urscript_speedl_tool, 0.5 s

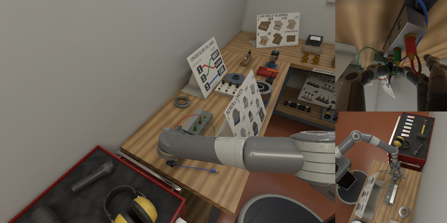R 41 701 599, 19 69 70, -97 1 25, 7, tips 0 -18 159, 30 93 177, 0 12 162, -30 94 177. Camera 783, -3 66 75, 100 4 0

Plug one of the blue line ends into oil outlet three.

speedl(in_tool([0.006, 0.000, 0.006, 0.00, 0.00, 0.00]), a=5)
rq_move(255)
set_thumb([0.000, 0.000, 0.000])
set_index([0.000, 0.000, 0.000])
set_middle([0.000, 0.000, 0.000])
set_ring([0.000, 0.000, 0.000])
